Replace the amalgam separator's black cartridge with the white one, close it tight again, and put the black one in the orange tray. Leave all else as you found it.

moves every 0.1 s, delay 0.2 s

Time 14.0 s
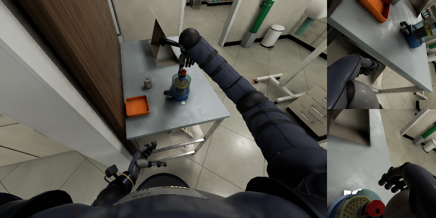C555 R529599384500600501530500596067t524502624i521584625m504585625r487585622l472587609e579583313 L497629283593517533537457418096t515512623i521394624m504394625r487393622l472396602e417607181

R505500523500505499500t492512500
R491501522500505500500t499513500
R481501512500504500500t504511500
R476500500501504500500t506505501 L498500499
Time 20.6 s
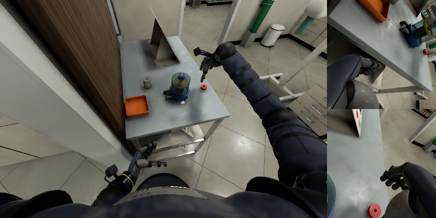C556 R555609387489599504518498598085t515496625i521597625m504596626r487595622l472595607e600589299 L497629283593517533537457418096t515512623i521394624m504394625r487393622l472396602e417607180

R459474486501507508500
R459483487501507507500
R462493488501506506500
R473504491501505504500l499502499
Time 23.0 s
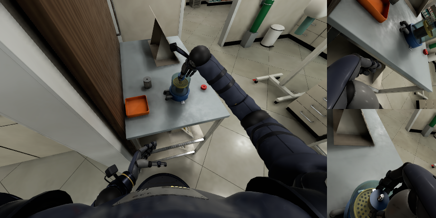C556 R526605378472595511537500593030t515522624i521567625m504567626r488562622l472563609e586595302 L497629283593517533537457418096t515512623i521394624m504394625r487393622l472396602e417607180

R500463499
R500458499
R500458500
R500458501
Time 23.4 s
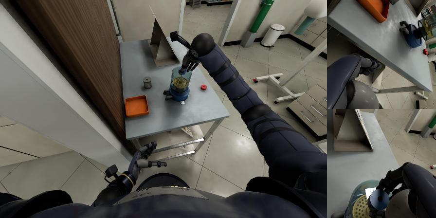C556 R526594378472595511537500593029t516522624i521567625m504566626r488560622l472561609e585591306 L497629283593517533537457418096t515512623i521394624m504394625r487393622l472396602e417607180

R500458500500501500500
R501458498
R505460496500502500500
R515469490500503500500e510480504
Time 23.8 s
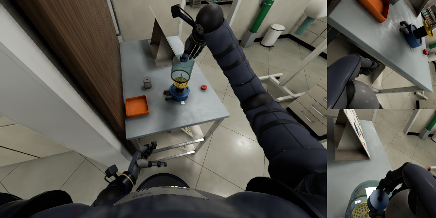C556 R526576378472595511538500593029t516522624i521567625m504566626r488559622l472561609e582582312 L497629283593517533537457418096t515512623i521394624m504394625r487393622l472396602e417607180

R526481483500504500500e529482496
R537498478500505499500t500517496e546487485
R542512474500505499500e556490475
R540524474499505500500e557493468
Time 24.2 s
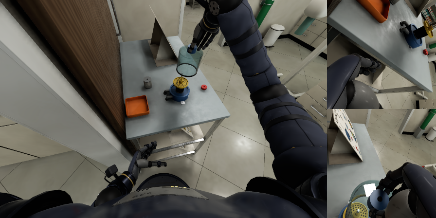C556 R534565373473595513542500591029t516522624i521567625m504566626r488559622l472561609e587573313 L497629283593517533537457418096t515512623i521394624m504394625r487393622l472396602e417607180

R537531476499505500500e546503466
R532537479499505500500e536513465
R528541481499506500500e530516465
R524544484499506500500
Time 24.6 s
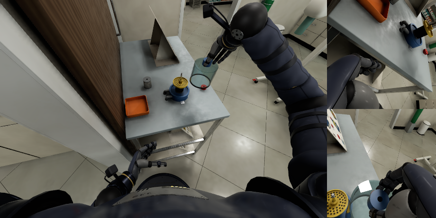C556 R549574364474596515548500587029t516522624i521567625m504566626r488559622l472561609e608571301 L497629283593517533537457418096t515512623i521394624m504394625r487393622l472396602e417607181

R520547487499505499500
R515549491499505499500
R510549494499505499500
R504542496500504499500
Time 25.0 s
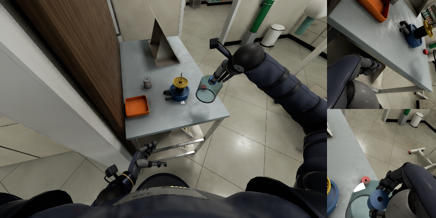C556 R559593357476596516555500583029t515522624i521567625m504566626r488559622l472561609e619578287 L497629283593517533537457418096t515512623i521394624m504394625r487393622l472396602e417607180

R501532498
R500520499500501500500
R500512500
hold
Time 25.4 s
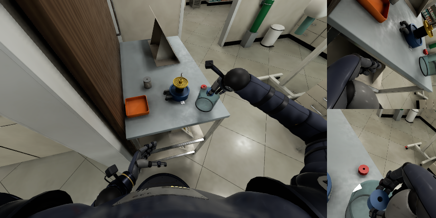C556 R562611355478596517560500580029t515522624i521567625m504566626r488559622l472561609e621584280 L497629283593517533537457418096t515512623i521394624m504394625r487393622l472396602e417607180

hold
R500502500
hold
Rt500513497i500492498m500494498
Rt500504499i500497499m500498499
R500501500500499500500t500499500i500501500m500501500r500501500l500501500
R500496500t500498500i500502500m500503500r500503500l500503500e503494501
R499488500t500497500i500504500m500504500r500504500l500504500
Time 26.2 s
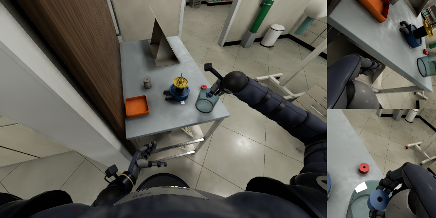C556 R562614356478596517560500580030t515521624i521567625m503566626r488559622l472561609e621585279 L497629283593517533537457418096t515512623i521394624m504394625r487393622l472396602e417607181

R497477501500498500500t500496500i500504500m500504500r500505500l500505500
R493469504500496500500t500490500i500512500m500513500r500516500l501515501
R484466511500495500500t500484500i500519500m501515500r500523501l499523500
R473468518499494500500t500487500i500517500m501516500r500520501l499523498
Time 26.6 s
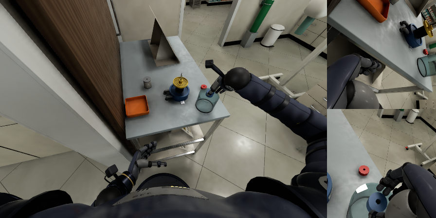C556 R562610356478596517559500580036t515519624i521570625m503569626r488562622l472564609e622582281 L497629283593517533537457418096t515512623i521394624m504394625r487393622l472396602e417607180

R465475522499493500500m500511500r500514500l500514498
R461482525500493500500r500508499
R459488525500494500500m500503499l501502499
R459493525500494500500
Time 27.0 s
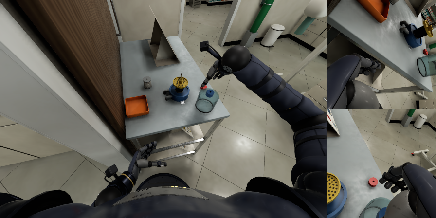C556 R552596362476596514551500586071t515503624i521590625m504588626r488587623l472591608e613581293 L497629283593517533537457418096t515512623i521394624m504394625r487393622l472396602e417607180

R460501526501494500500l500501500e468498523
R462509524501494500500e471499518
R473518517501495500500
R485524510501496500500
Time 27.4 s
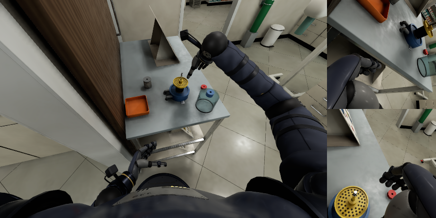C556 R534593373475596511543501590073t515502624i521590625m504591625r487591622l472593608e598580305 L497629283593517533537457418096t515512623i521394624m504394625r487393622l472396602e417607180

R494523504
R499517501
R500510500500500500500
hold
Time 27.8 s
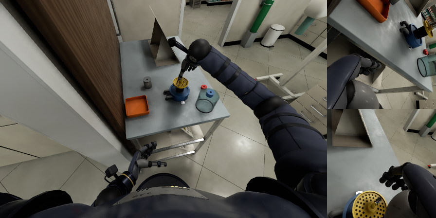C556 R526602378475596510538500593073t515502624i521590625m504591625r488591622l472593608e592583307 L497629283593517533537457418096t515512623i521394624m504394625r487393622l472396602e417607180

hold
hold
R501505499t500504500i500496500m500496500r500496500l500497501
R500511499t500512500i500488500m500488500r500488500l500489501
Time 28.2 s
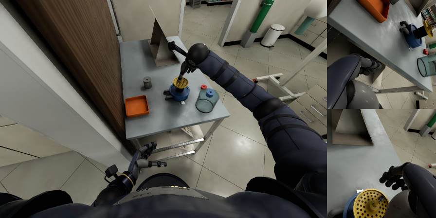C556 R526604378475596510538500593073t515502624i521590625m504591625r487591622l472593608e592584306 L497629283593517533537457418096t515512623i521394624m504394625r487393622l472396602e417607180

R500517499t500512500i500488500m500488500r500488500
R499519500t500511500i500488500m500488500r500488500l500488500
R500516500t500510500i500488500m500488500r500488500l500488500
R500511500t500509500i500488500m500488500r500488500l500487500
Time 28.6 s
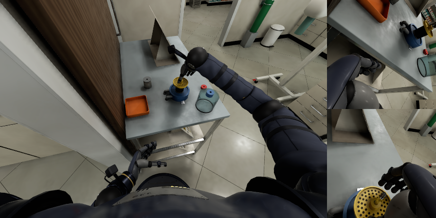C556 R526608378475596510538500593054t515512625i521581625m504581625r488581622l472583609e592586305 L497629283593517533537457418096t515512623i521394624m504394625r487393622l472396602e417607180

R500505500t500509500i500487500m500488500r500488500l500488500
R500502500t500510500i500488500m500488500r500488500l500488500
Rt500511500i500494500m500495500r500494500l500495500
Rt500511500i500498500m500495500r500495500l500495500
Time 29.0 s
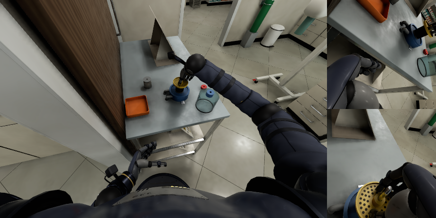C556 R526613378475596510538500593029t515523625i521566626m504567625r488567622l472568609e592588304 L497629283593517533537457418096t515512623i521394624m504394625r487393622l472396602e417607180

Rt500501499i500497499m500500499r500495500l500495500
R500499500t500504498i500493498m500498499
R500494500t501509496i500490497m500497498
R500485500
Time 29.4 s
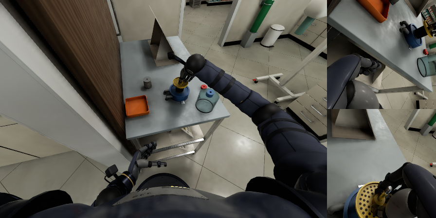C556 R526613378475596510538500593016t515530625i521562626m504561626r487560622l472561609e592588304 L497629283593517533537457418096t515512623i521394624m504394625r487393622l472396602e417607180

R500473499t502512496i499491497m500496499r500497500l500498500e501486507
R500464500t502512497
R500460500t502511497
R499461498500499500500t501507499i499493498
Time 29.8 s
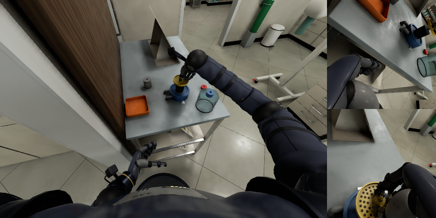C556 R526608378475596510538500593014t515530624i522560626m504560625r487555622l472557609e592586305 L497629283593517533537457418096t515512623i521394624m504394625r487393622l472396602e417607180

R496471490500498500500
R491483480500497500500m500497499
R486498467499496499500
R482510459499495499500e503509495
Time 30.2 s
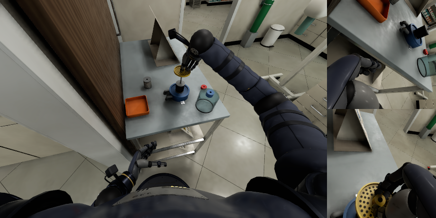C556 R526593378475596510537500593015t515530624i521559626m504560625r487553622l472555609e591579309 L497629283593517533537457418096t515512623i521394624m504394625r487393622l472396602e417607180

R481522456500495499500t502510497e503514492
R482528457500494499500t502511497i500493498
R482534460499494499500i500492498
R484537463499494499500t501511497i500491497
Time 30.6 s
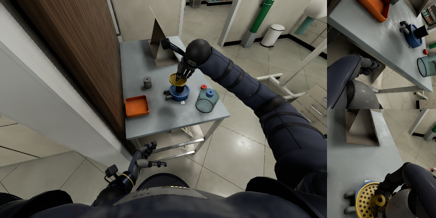C556 R518595361475597509530499595015t515529624i521559626m504559625r487553622l472555609e592583307 L497629283593517533537457418096t515512623i521394624m504394625r487393622l472396602e417607180

R485541467499494500500
R488544472499495500500t501509498i499493498e503521484
R490548478499495499500t502508498i499494498e505519483
R493549485500495499500e505517483
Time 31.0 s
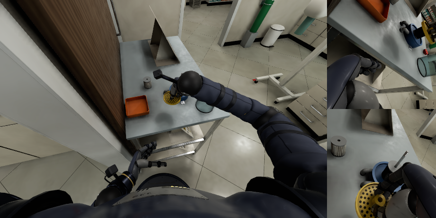C556 R512611344476597506522500598014t515530624i522559626m504559625r487553622l472555609e592592301 L497629283593517533537457418096t515512623i521394624m504394625r487393622l472396602e417607180

R496543492500496500500
R499533497500497500500t501509498
R500521499t501510497i499492497
R500512500t501508498i500493498
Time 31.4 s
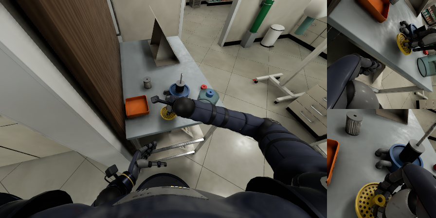C556 R508631337476597504515500599014t515529624i521559626m504559625r487553622l472555609e594600294 L497629283593517533537457418096t515512623i521394624m504394625r487393622l472396602e417607180

R500506500
Ri500494498
Rt502509498i499494498
Rt502511497i499493497
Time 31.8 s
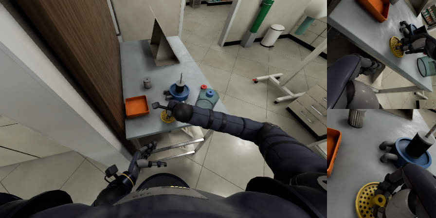C556 R508637337476597504514500599014t515529624i521558626m504559625r487553622l472555609e595602292 L497629283593517533537457418096t515512623i521394624m504394625r487393622l472396602e417607180

Rt501509498i499494498
Rt500503500i500498500m500499500
R500499500500499500500t500499500i500501500m500501500r500501500l500501500
R500494500t500498500i500502500m500502500r500503500l500503500
R500486500t500497500i500503500m500504500r500504500l500504500
R501473502500501501500t500496500i500504500m500505500r500505500l500505500
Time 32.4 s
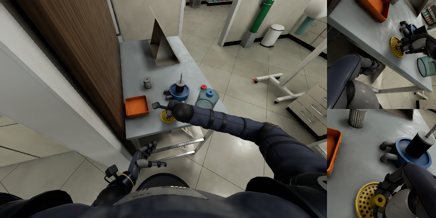C556 R508637337476597503513500599017t515528625i521560626m504560625r487553622l472556609e595602292 L497629283593517533537457418096t515512623i521394624m504394625r487393622l472396602e417607180

R502462503500503502500t500489500i500514500m500513500r500516500l500514500e500487512
R504455508501504503500t500482500i500518500m500519500r500521500l499521501e500483515
R506452514501505504500t500477500i500523500m500524500r500526500l500526500e500482515
R509454520501505504500t500476500i500527499m500526500r500529500l499524497
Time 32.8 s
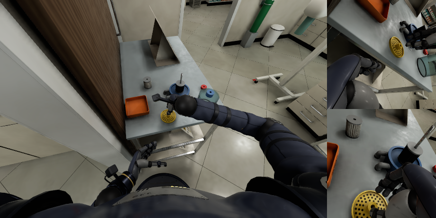C556 R509624338474597504516500599034t515521625i521569626m504570625r487565622l472567610e595599295 L497629283593517533537457418096t515512623i521394624m504394625r487393622l472396602e417607180

R512456525501505504500t501482499i500523499m500523500r500529500l501520494
R514460530501505503500t500486498m500517500r500520499l501515493
R516464534501505503500i500507499
R517470538501505504500t500496499i500503499l500506497
